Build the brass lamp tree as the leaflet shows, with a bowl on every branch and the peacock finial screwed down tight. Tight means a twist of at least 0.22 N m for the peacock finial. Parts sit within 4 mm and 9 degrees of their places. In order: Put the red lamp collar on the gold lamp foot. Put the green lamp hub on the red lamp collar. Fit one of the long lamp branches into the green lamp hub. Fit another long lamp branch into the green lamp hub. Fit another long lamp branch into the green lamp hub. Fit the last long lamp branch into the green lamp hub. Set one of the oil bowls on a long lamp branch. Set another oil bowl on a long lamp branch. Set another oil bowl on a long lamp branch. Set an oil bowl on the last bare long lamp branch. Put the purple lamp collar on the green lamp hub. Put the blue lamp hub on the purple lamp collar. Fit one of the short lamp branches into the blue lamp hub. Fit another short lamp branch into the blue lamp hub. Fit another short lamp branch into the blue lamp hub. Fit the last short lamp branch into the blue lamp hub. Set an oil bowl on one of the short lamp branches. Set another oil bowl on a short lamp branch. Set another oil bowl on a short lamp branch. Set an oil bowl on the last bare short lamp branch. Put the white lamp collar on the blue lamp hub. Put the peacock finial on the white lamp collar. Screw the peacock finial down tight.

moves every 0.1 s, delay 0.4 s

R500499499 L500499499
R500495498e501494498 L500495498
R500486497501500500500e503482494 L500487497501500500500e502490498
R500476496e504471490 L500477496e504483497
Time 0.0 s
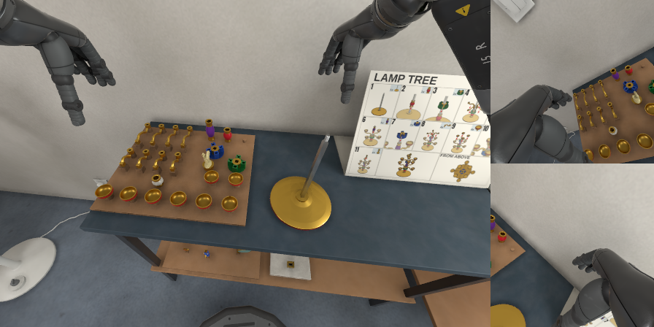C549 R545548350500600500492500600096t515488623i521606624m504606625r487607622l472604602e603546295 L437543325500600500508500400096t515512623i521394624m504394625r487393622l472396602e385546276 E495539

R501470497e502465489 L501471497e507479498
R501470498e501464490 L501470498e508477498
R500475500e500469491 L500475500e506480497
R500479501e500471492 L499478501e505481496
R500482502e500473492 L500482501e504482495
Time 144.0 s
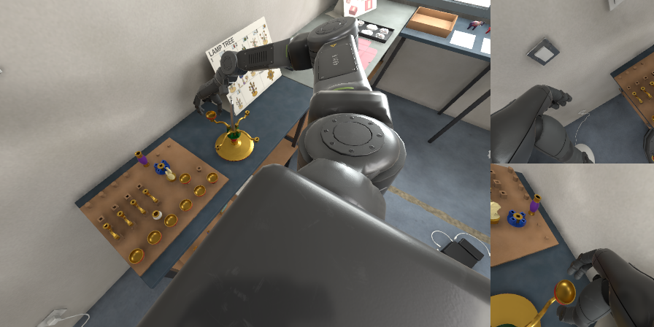C557 R464635400499600499401500513052t515513624i524580626m506581626r490540566l478539559e547554360 L372538248521597485579474445096t515512623i521394624m504394625r487393622l472396602e384533180 E445557

R500501442500468500500
R500505437500462500500
R500512437500459500500
R499518439500460500500
R499524445500465500500
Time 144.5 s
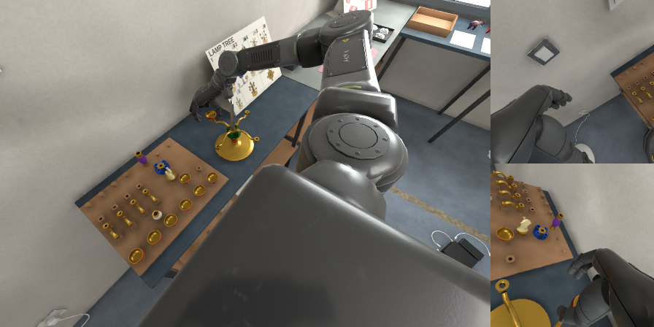C557 R464631385500600499400500491054t515512624i524581626m506581626r490540566l479539559e552551359 L372538248521597485579474445096t515512623i521394624m504394625r487393622l472396602e383533180 E445557

R500526452500472500500
R502525463500482500500
R503524473500490500500e489509501
R504520484e491505501
R504515492
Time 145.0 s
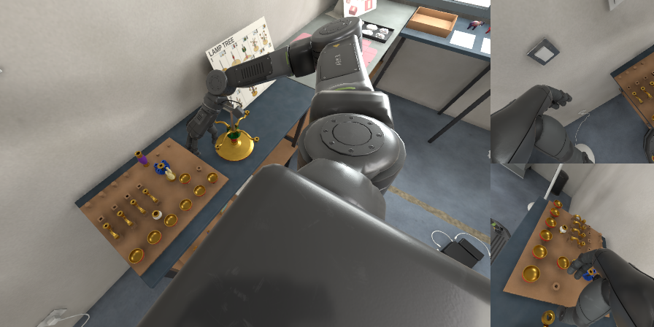C557 R464638356500600500426500433054t515512624i524581626m506581626r490540566l479539559e547555361 L372538248521597485579474445096t515512623i521394624m504394625r487393622l472396602e383533180 E445557

R502508497
hold
hold
hold
R504505497
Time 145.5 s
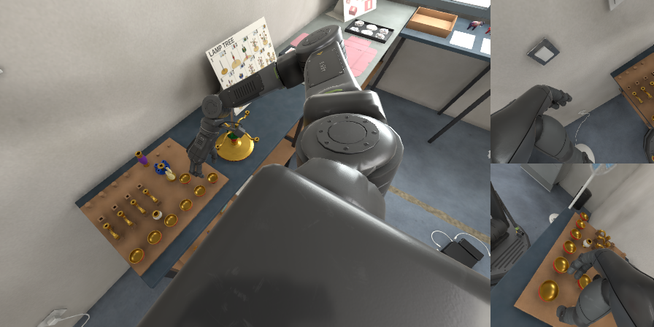C557 R465650344500600500439500421054t515512624i524581626m506581626r490540566l479539559e542559361 L372538248521597485579474445096t515512623i521394624m504394625r487393622l472396602e383533180 E445557

R508513494
R510520494
R507522495t500503500i500497500m500497500
R504520497t500505500i500495500m500495500
R502515498t500505500i500495500m500494500
R501508499t500504500i500494500m500494500
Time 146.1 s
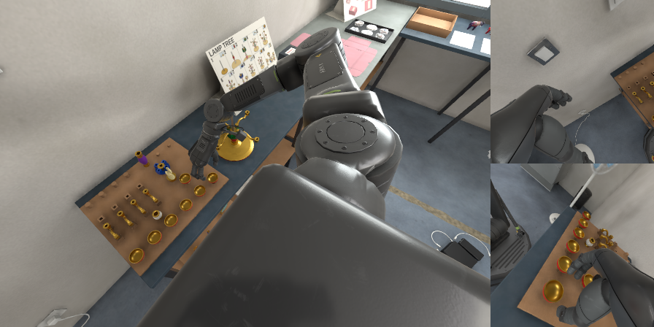C557 R467653343500600500439500421054t515512624i524581626m506581626r490540566l479539559e542561361 L372538248521597485579474445096t515512623i521394624m504394625r487393622l472396602e384533180 E445557

Rt500504500i500494500m501494500
Rt500504500i500494500m501499500
Rt500504500i500499500
Ri499497499m500496499
Rt501511498i499493498m499492498r500500498l500500498
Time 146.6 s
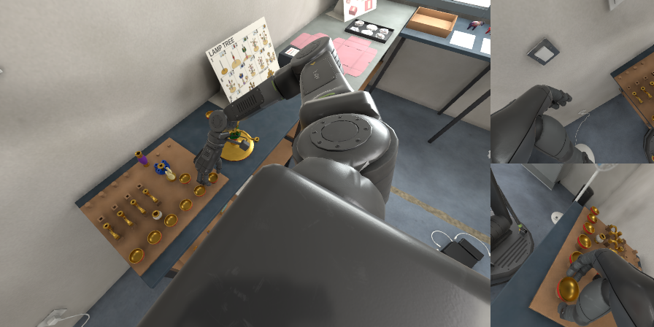C557 R469662342500600500439500421042t515517624i524575626m506575626r490540566l479539559e541565360 L372538248521597485579474445096t515512623i521394624m504394625r487393622l472396602e384533180 E445557

Rt502518496i499489498m499489497r500500497l501500497
R500498499t502520495r500500497
R500493499t502520495i498488498m500489497r500500497l501501497
R500487499t501520495r500500497
R501482500r500500497l500500498
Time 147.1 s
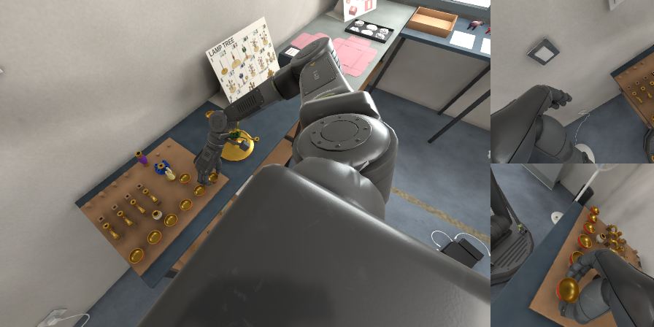C557 R469662342500600500439500421037t515520625i524571625m506572626r490540565l478539559e541565360 L372538248521597485579474445096t515512623i521394624m504394625r487393622l472396602e383533180 E445557

R501480500t501517496i499490497m500491497r500501497l500500498
R500479499l500500498
R500479499i499491498r500501498l500501498
R500486499t501518496r500501498l500501498
Rt501515497i499493499m500493498
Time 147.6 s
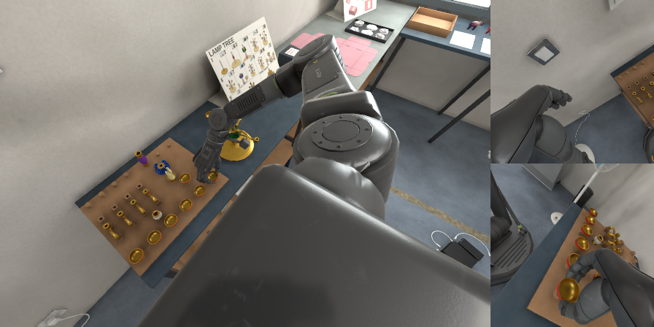C557 R469658342500600500439500421035t515521624i524570626m506571626r490540560l479540555e542563360 L372538248521597485579474445096t515512623i521394624m504394625r487393622l472396602e383533180 E445557

Rr500501499l500501499
Rr499501499
Ri499492498r499501499
hold
R501497499
